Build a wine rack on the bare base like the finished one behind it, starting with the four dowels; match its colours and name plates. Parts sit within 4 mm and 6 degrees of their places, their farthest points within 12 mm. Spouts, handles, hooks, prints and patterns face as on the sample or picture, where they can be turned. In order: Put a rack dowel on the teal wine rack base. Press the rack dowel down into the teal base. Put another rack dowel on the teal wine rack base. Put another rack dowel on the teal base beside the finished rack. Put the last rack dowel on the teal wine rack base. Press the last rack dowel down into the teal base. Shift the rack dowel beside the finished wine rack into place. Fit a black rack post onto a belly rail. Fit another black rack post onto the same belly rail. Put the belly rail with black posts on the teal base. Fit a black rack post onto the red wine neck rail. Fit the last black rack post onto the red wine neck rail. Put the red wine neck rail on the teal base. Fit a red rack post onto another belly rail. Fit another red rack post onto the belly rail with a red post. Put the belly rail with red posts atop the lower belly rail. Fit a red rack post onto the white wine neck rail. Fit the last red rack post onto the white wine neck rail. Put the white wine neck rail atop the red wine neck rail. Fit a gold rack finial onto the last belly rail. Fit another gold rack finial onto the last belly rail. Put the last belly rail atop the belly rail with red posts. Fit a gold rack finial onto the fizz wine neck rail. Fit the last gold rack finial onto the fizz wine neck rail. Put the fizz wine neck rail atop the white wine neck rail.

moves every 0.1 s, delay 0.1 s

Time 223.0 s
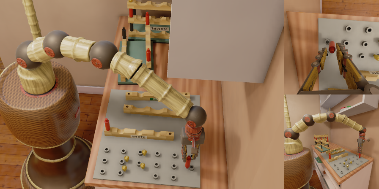C551 R549849449500600500400500500028e461742495

R499499501
hold
hold
hold
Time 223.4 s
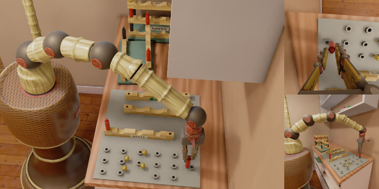C551 R549850449500600501400500500017e461742495

hold
hold
hold
hold
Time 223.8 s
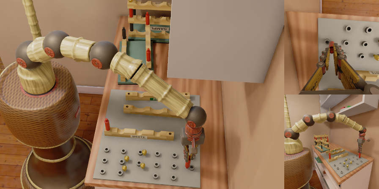C551 R549849449500600500400500500009e461742495

hold
hold
R498497502
hold
hold
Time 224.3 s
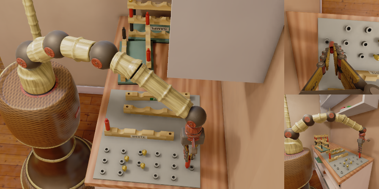C551 R549849449500600500400500500009e461742495

hold
hold
R499491501
R499483502
R497478505
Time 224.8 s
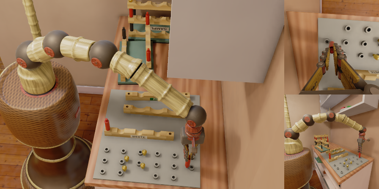C551 R549848449500600500400500500009e461741496

R494480512
R489482524
R485484535
R483486540
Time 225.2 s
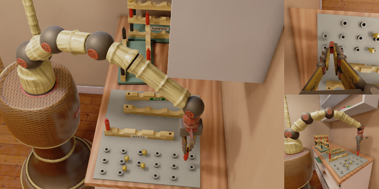C551 R546840456501600500400501499009e458733499

R483488539
R486491531
R489494525
R488495527
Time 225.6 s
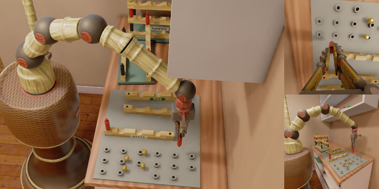C551 R540836471501600500400501499009e452721508

R485493533
R483493539
R482495539
R487500530
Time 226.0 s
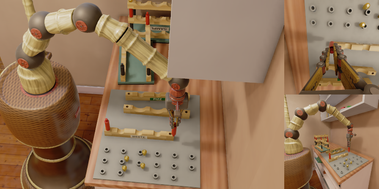C551 R534834485501600500400501499009e447714515

R492504518
R496504507
R498501501
hold
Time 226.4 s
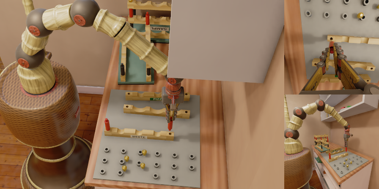C551 R531836492500600500400500500009e445711519

hold
hold
hold
R499499499
hold
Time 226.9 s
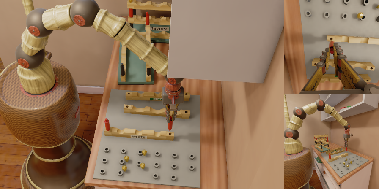C551 R531836492500600500400500500009e445711519

hold
R499498499
hold
hold
R500503495
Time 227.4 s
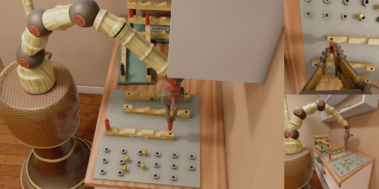C551 R531836492500600500400500499009e445711519

R500506490500500499500
R500506492
R499503496
R498502500
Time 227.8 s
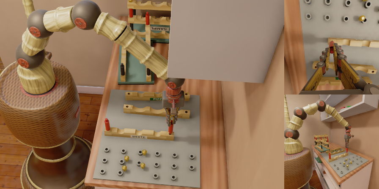C551 R532839489501600501400501500009e446712518

R498503501
R498505501
R497507500
R497509500501500501500
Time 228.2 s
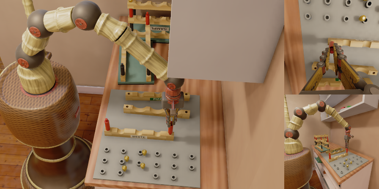C551 R532841489501600500400501500009e447713517

R497511500
R497513501
R497514501
R496514501
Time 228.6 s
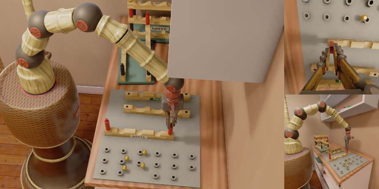C551 R532844489501600501400501500009e448715517

R494515502
R494516502
hold
hold
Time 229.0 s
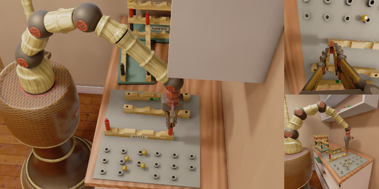C551 R532844489502600500400502500009e449715517

R496507501
R498500500500500501512
R498498500
hold
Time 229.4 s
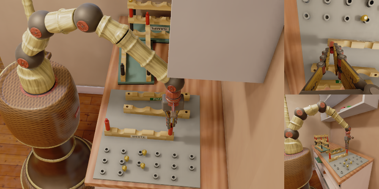C551 R532844489500600500400500500009e449715517

hold
hold
hold
R499496500500500499522
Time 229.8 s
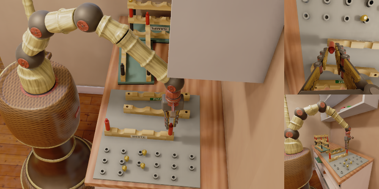C551 R531844489500600500400500500021e448715517

R499491500
R499484500500503500500
R498479500500509500500
R497478501501515500500
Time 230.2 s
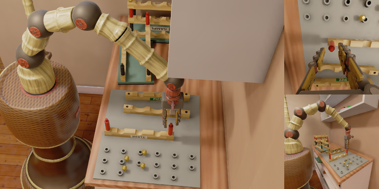C551 R532840489501600500400501503042e447713517

R494479501501518500500
R490481500500519500500
R485486501500519501500
R481492502500519501500
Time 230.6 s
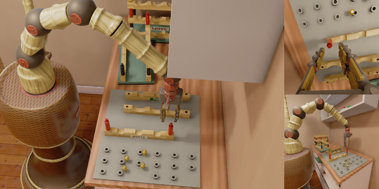C551 R529832489501600500404501529042e443708519

R479500502500519500500
R479505502500519500500
R480507502501519500500
R481509502501519501500
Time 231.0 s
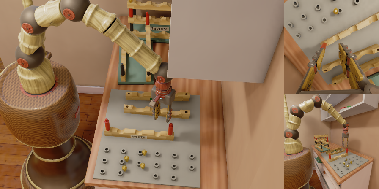C551 R520832490501600500416501555042e437704520

R482511501500519500500
R482512501500519500500
R483512501500519500500
R483512501500519500500
